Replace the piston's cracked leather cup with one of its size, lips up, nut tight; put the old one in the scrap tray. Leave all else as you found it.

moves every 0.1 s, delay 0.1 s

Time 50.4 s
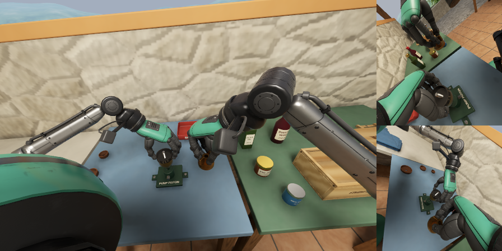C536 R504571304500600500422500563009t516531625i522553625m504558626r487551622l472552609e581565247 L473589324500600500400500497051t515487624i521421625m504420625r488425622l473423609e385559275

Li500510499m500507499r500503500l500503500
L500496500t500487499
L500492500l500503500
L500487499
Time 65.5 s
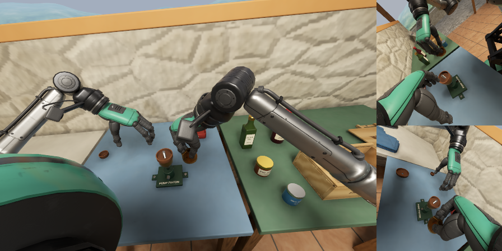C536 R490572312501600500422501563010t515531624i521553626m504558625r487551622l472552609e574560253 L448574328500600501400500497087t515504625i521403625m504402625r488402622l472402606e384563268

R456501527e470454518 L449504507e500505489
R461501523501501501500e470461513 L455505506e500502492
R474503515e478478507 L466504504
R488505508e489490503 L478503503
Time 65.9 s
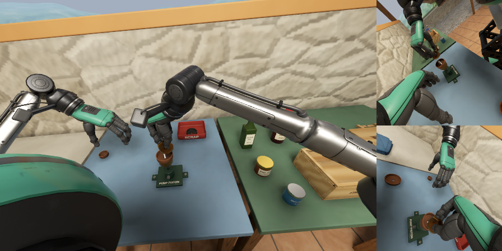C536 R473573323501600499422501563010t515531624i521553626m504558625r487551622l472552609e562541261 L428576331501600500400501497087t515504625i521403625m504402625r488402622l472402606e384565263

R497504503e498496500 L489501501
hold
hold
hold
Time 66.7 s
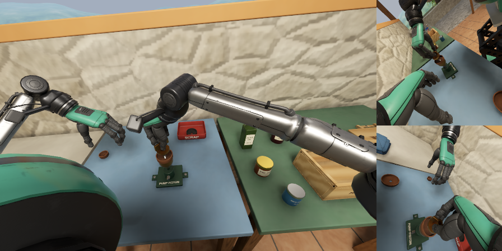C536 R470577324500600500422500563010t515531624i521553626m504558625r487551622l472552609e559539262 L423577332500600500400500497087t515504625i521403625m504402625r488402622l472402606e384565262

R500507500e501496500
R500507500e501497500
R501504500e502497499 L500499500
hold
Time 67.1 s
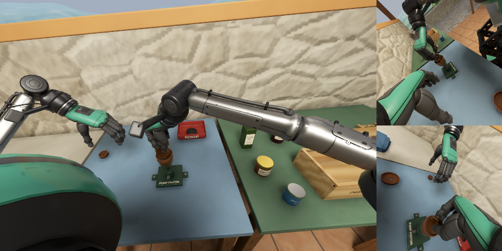C536 R470580324500600500422500563010t515531624i521553626m504558625r487551622l472552609e559537262 L423576332500600500400500497087t515504625i521403625m504402625r488402622l472402606e384565262

hold
Rt499518494i499495498m501489494r501498499
R500500500
R500504500
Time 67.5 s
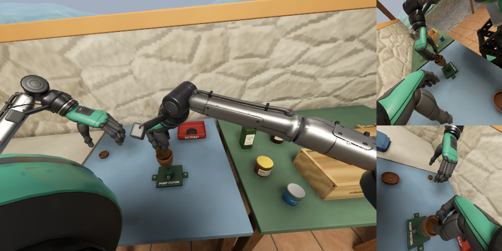C536 R470581324500600500422500563010t515531624i521553626m504558625r487551622l472552609e559537262 L423577332500600500400500497087t515504625i521403625m504402625r488402622l472402606e384565262

R500508499
R500508499
R500506500
hold
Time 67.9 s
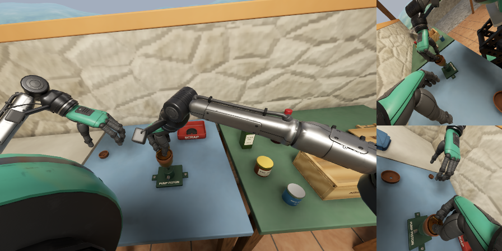C536 R470584324500600500422500563009t516531624i521553625m505558625r488551622l472552609e559538262 L423577332500600500400500497087t515504625i521403625m504402625r488402622l472402606e384565262

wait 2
Rt499513496i500497499m500492496r500499500
Rt500505499i500499500m500497499
R501500500t500499500i500501500m500501500r500501500l500501500
R501499500t500499500i500501500m500501500r500501500l500502500
R501497500t500498500i500502500m500502500r500502500l500503500
R500493500t500498500i500503500m500502500r500503500l500503500
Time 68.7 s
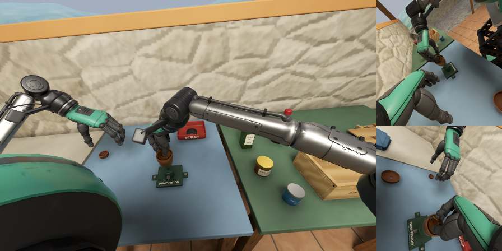C536 R470584324500600500422500563013t516529625i521554626m504559626r488552622l472552609e559538262 L423577332500600500400500497087t515504625i521403625m504402625r488402622l472402606e384565262

R500489500t500495500i500508500m500505500r500507500l500506500e501491499
R500486500t499491500i499515500m500510500r500513500l500516500e500487499
R500486501502502502500t499493500i500515500m500510500r500517500l500515500e503487499
R500487504505504505500t499498500i500509500e509489497
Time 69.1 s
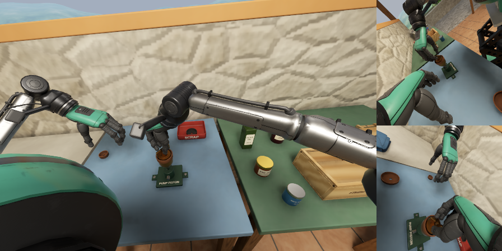C536 R470580324500600500422500563024t516524625i521562626m504565626r488559622l472560609e559535262 L423577332500600500400500497087t515504625i521403625m504402625r488402622l472402606e384565262

R501491507508506509500t500501500l501507500e515496496
R500493510512508513500
R500497509512509513500e518512495
R499498507510507511500l500501500
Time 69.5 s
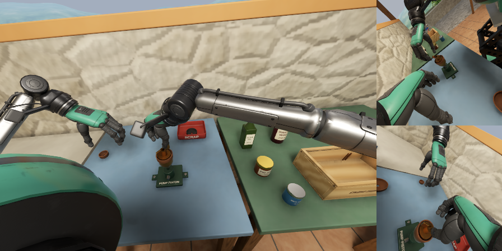C536 R470575327488599513429483569034t515522625i521571626m504572626r488572622l473573609e565532260 L423576332500600500400500497087t515504625i521403625m504402625r488402622l472402606e384565262

R499498504506504507500
hold
hold
hold
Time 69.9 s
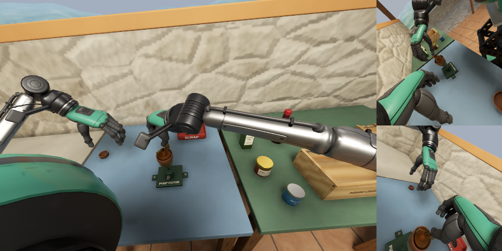C536 R469575330479595523437469571034t515522625i521571626m504572626r488572622l473574609e569537259 L423577332500600500400500497087t515504625i521403625m504402625r488402622l472402606e384565262

Rt504502500i501504500
Rt528514498i501518500m499512502r500505501l500501500
Rt548535486i504549490m499535503r498524501l497508499
Rt548554469i504559480m500563490r497544496l493521496
Rt522562456i504550474m501561481r496557483l490536486
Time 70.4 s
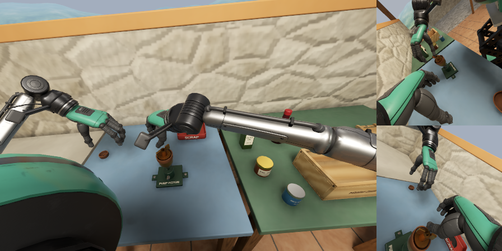C536 R469575330479595523437469571039t542534623i522591626m504585628r487579623l472576609e569537259 L423577332500600500400500497087t515504625i521403625m504402625r488402622l472402606e384565262

Rt495551461m501545475r497544480l491535482
Rt487530476i501511489r498525484l494528481
Rt496510491i499500500m500507494l498513489
Rt498495504i494478518m499481514r500494505l499504496
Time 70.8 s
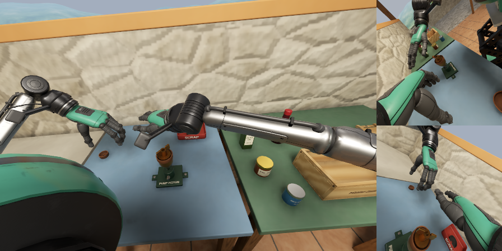C536 R469575330479595523437469571031t562599577i526641600m504649606r483637605l461616592e568537259 L423577332500600500400500497087t515504625i521403625m504402625r488402622l472402606e384565262

Rt493479513i491445529m499432519r502456517l502481512
Rt479465513i492419522m501401488r505413499l510439512
Rt466457502i497429508m503417459r507413462l516422484
Rt466459496m503459455r506447446l513441462
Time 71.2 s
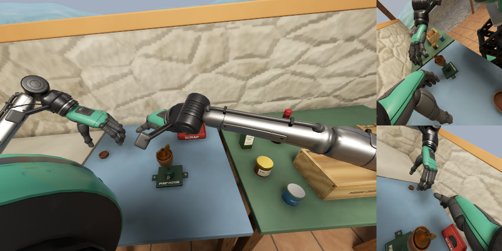C536 R469575330479595523437469571000t558588586i517592628m503584623r484594620l464598601e569537259 L423577332500600500400500497087t515504625i521403625m504402625r488402622l472402606e384565262

Rt469458496i501481496r503485461l509476463
Rt470457492i500491498m500498493l504497481
Rt473459491i500493498m500500495l501500493
R500502501t474459491i499493498
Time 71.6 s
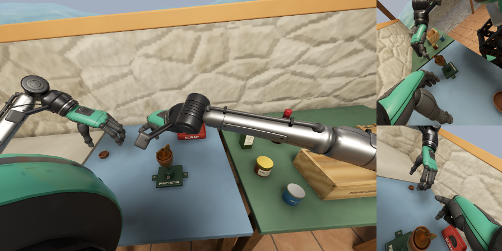C536 R469575330479595523437469571000t552587590i516557627m506543579r490540567l477539563e569537259 L423577332500600500400500497087t515504625i521403625m504402625r488402622l472402606e384565262

R500507502t473458490i498493498l500500498
R500512502t484458485i498494498m500500499
R501513501t488463494i498498499
R501510500t495488498i497501500
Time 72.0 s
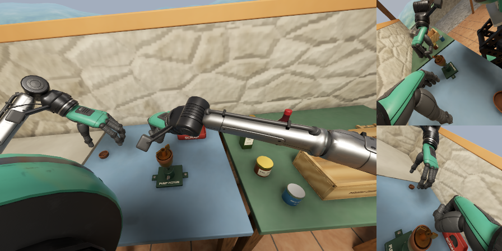C536 R469578331479595523437469571000t531557582i517548624m506544575r490540567l478539560e568538259 L423577332500600500400500497087t515504625i521403625m504402625r488402622l472402606e384565262

R501505499t496494499
Rt498498499i497501500
Rt500498499
hold
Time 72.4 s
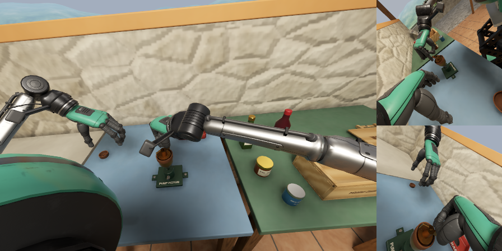C536 R470580331479595523437469571000t527545580i517549625m506544575r490540567l478539559e568540259 L423577332500600500400500497087t515504625i521403625m504402625r488402622l472402606e384565262

R501502501t499499500i498500500
R504506502t498500500
R508507501i499500500
R513504500t498500500
R515502496t497500500
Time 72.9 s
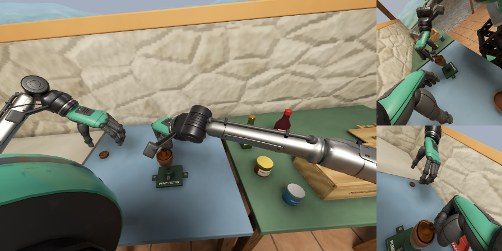C536 R471582331479595523437469571000t525544580i517549625m506544575r490540567l478539559e570541258 L423577332500600500400500497087t515504625i521403625m504402625r488402622l472402606e384565262

R516501489
R511500482e517497492
R503500476t499500500i500497499
R491500477t499500500i501496499
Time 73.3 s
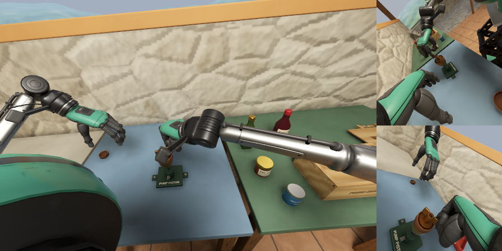C536 R477583328479595523437469571000t522544580i517551626m506544575r490540567l478539559e576541255 L423577332500600500400500497087t515504625i521403625m504402625r488402622l472402606e384565262

R480500483i501495498
R471500492
R473500507
R482500519i500501501
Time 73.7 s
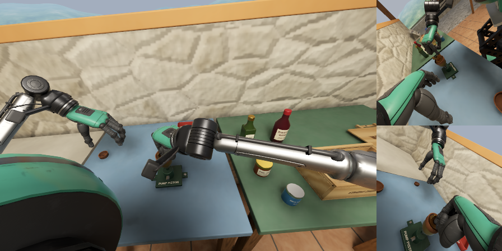C536 R471583321479595523437469571000t521544580i518543623m506544575r490540567l478539559e574542256 L423577332500600500400500497087t515504625i521403625m504402625r488402622l472402606e383565262

R497500525
R511500523i499503502e498495501
R522499515i499505502
R526500503i499505502
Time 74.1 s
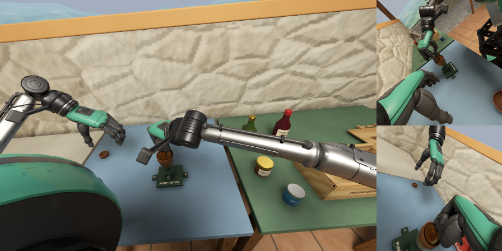C536 R468583328479595523437469571000t521544580i518542623m506544575r490540567l478539559e569541259 L423577332500600500400500497087t515504625i521403625m504402625r488402622l472402606e384565262

R523500489i499504501
R513500479i499502501
R501500475
R488500479
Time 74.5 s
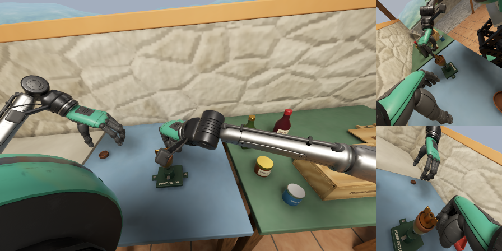C536 R477583326479595523437469571000t521544580i517550625m506544575r490540567l478539559e576541255 L423577332500600500400500497087t515504625i521403625m504402625r488402622l472402606e384565262

R476500486i500499500
R468501495i500499500e478499511
R473500511i500502501
R486500521i499504501
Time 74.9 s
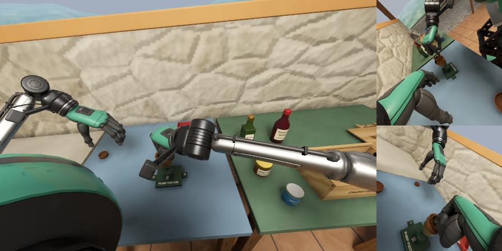C536 R470583321479595523437469571000t521544580i518545624m506544575r490540567l478539559e573542257 L423576332500600500400500497087t515504625i521403625m504402625r488402622l472402606e383565262

R502499526i499506502
R515500521
R524500510
R525500497i499505501
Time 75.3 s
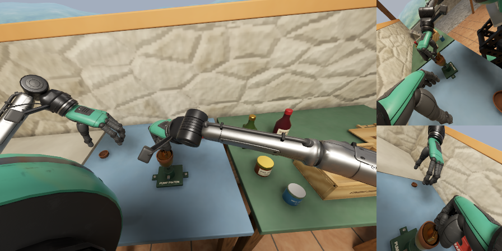C536 R469583330479595523437469571000t521544580i517546624m506544575r490540567l478539559e569541259 L423576332500600500400500497087t515504625i521403625m504402625r488402622l472402606e384565262

R520500485
R509500478e517498492
R496500475i499502501
R484501481i500501500
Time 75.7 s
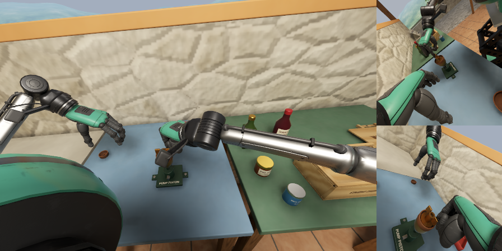C536 R477583325479595523437469571000t521544580i517550625m506544575r490540567l478539559e577541255 L423576332500600500400500497087t515504625i521403625m504402625r488402622l472402606e384565262

R473501489
R469502500i500501501
R477500516i499504502
R491500524i499504502
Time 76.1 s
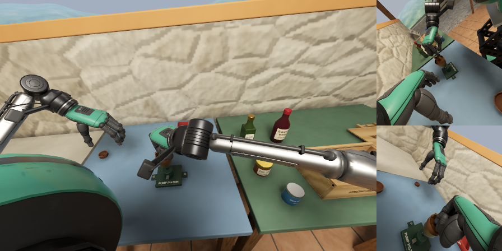C536 R469583322479595523437469571000t521544580i518545623m506544575r490540567l478539559e572542257 L423576332500600500400500497087t515504625i521403625m504402625r488402622l472402606e383565262

R507500525i499504502
R519499517i499505502e506495498
R526499505i499505501
R524500492
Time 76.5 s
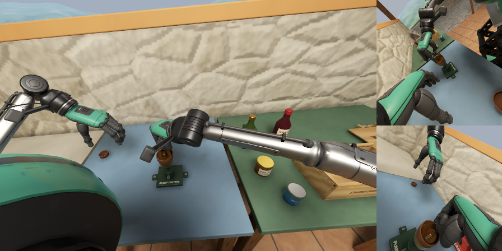C536 R470584330479595523437469571000t521544580i517548625m506544575r490540567l478539559e569541258 L423576332500600500400500497087t515504625i521403625m504402625r488402622l472402606e384565262

R516500481
R504500476
R491501477
R480501484
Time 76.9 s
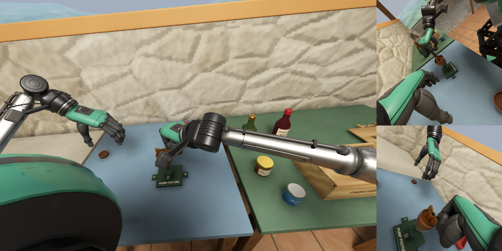C536 R477584324479595523437469571000t521544580i517550625m506544575r490540567l478539559e577542255 L423576332500600500400500497087t515504625i521403625m504402625r488402622l472402606e384565262

R470501492
R474500508i499504501e477497510
R483500520i499504501
R497500525t500501500
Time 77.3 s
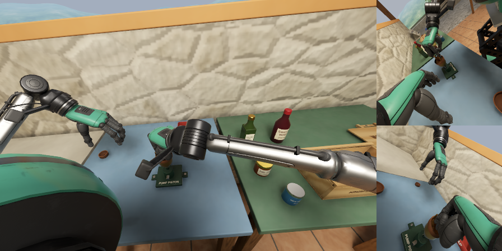C536 R469584322479595523437469571000t521543580i518544623m506544575r490540567l478539559e571543258 L423576332500600500400500497087t515504625i521403625m504402625r488402622l472402606e384565262

R512500523i499505502
R520499515i499506502
R522499506i499506502
R518499497i499505501
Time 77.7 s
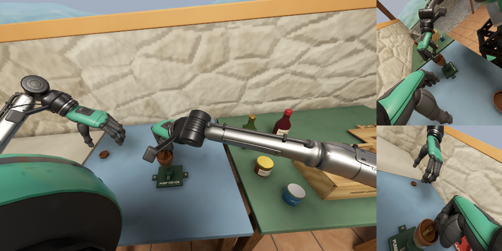C536 R470584330479595523437469571000t521544580i517546624m506544575r490540567l478539559e570542258 L423577332500600500400500497087t515504625i521403625m504402625r488402622l472402606e384565262

R514500492
R509500490i500501500
R506500490
R504500491i500497499
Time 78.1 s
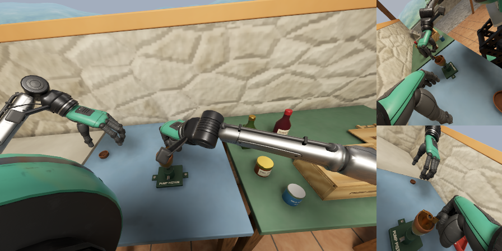C536 R477584329479595523437469571000t521544580i516554626m506544575r490540567l478539559e575542256 L423577332500600500400500497087t515504625i521403625m504402625r488402622l472402606e384565262

Ri500496499
hold
hold
R497499504i501495499
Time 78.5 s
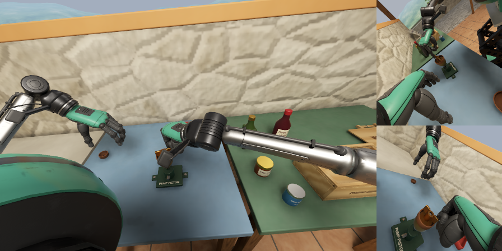C536 R478584327479595523437469571000t521544580i516554626m506544575r490540567l478539559e577542255 L423577332500600500400500497087t515504625i521403625m504402625r488402622l472402606e384565262

R494498510
R494493509i501494498e491492505
R496488504i500498499
R498482501i500499500
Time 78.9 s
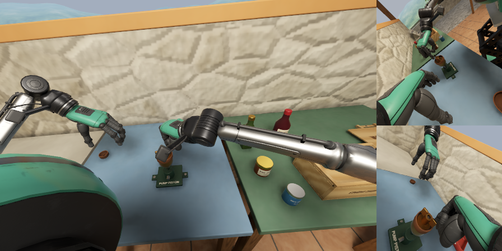C536 R476583330479595523437469571000t521544580i517548625m506544575r490540567l478539559e574541257 L423577332500600500400500497087t515504625i521403625m504402625r488402622l472402606e384565262

R502477498
R510477490498500498500
R518479481497500497500
R526484473496500496500
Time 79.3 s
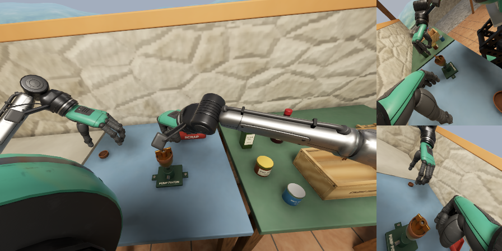C536 R478575328480596522436471571000t521544580i517548624m506544575r490540567l478539559e575536256 L423576332500600500400500497087t515504625i521403625m504402625r488402622l472402606e384565262

R531488468494500496500e529486481
R531491469494500495500e526486481
R527492473495500496500e522489482
R519495479496500497500e516493486
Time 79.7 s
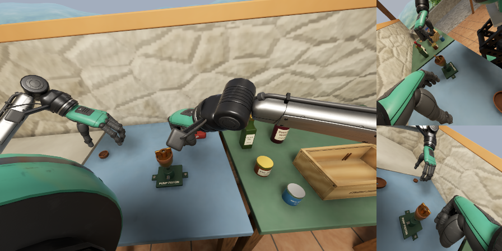C536 R490569316486598516435479573000t521544580i517548624m506544575r490540567l478539559e586530249 L423576332500600500400500497087t515504625i521403625m504402625r488402622l472402606e384565262

R513497486497500498500
R506499494
R502500498499499499500
hold
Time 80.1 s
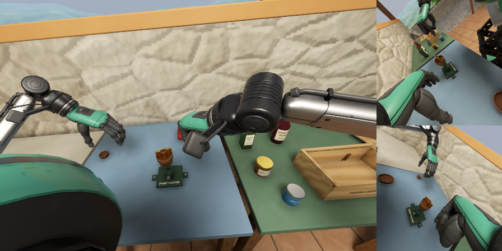C536 R496568310489599512435484574000t521544580i517548624m506544575r490540567l478539559e591529244 L423577332500600500400500497087t515504625i521403625m504402625r488402622l472402606e384565262

hold
Ri500501500
Rt499500508i499509503m500500504
Rt498491529i499527505m499505522r499498513l500498506
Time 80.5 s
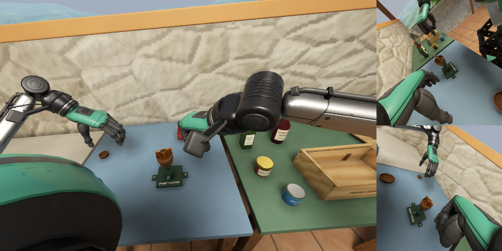C536 R496568310490599512434484573000t521544581i517548624m506544575r490540567l478539559e591529244 L423577332500600500400500497087t515504625i521403625m504402625r488402622l472402606e384565262

Rt495467542i500540503m498528543r498508537l500501527
Rt495449534i503545498m498552544r497544554l497525546
Rt496454516i505530497m499552528r498561542l493559539
Rt499471501i504520496m500533510r499553518l493561518
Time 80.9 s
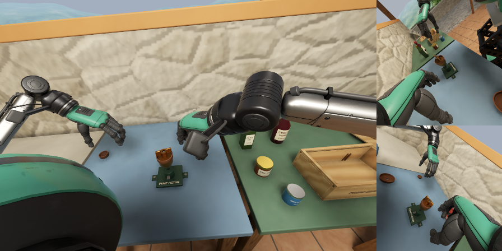C536 R496568310490599512434484573063t516507625i518593627m504579622r487561616l476547598e591529244 L423577332500600500400500497087t515504625i521403625m504402625r488402622l472402606e384565262

Rt500488498m500518501r501525501l498538499
Rr500514498l501515494
Rm500506499l501508496
hold
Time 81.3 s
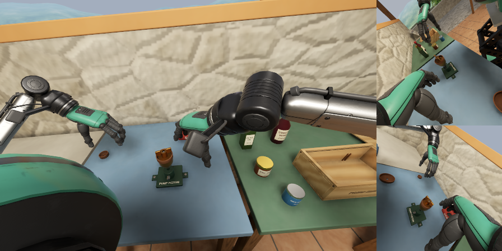C536 R496568310490599512434484573096t515488623i521605625m504605626r488603622l472600605e591529244 L423577332500600500400500497087t515504625i521403625m504402625r488402622l472402606e384565262

hold
hold
hold
hold
